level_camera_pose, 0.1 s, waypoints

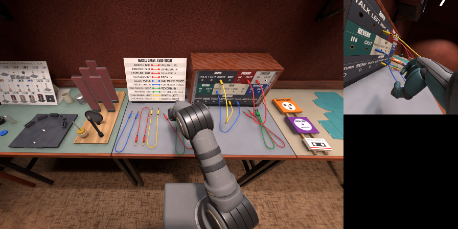R 187 597 551, 44 75 49, 87 -49 -4, 13, tips 14 22 91, 14 57 92, 5 37 63. Base. Head 0 49. Camera 710, 0 75 66, 100 0 0
R547649388544575549587451496013t500500500i500500500m500500500 B500500500 E500500

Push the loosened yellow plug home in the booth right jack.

R554640388544575549587451496004t500505500i501491500 E501500
